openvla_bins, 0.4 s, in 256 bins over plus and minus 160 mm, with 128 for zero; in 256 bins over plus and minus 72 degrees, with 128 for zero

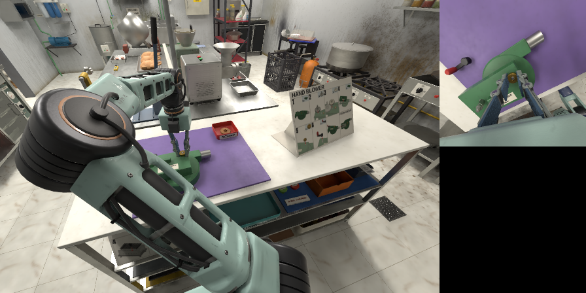R -148 19 690, 0 75 67, 100 -1 2, 22. Base. Camera 589, 0 -75 -66

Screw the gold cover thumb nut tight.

128 128 128 128 128 128 85 128 128 128
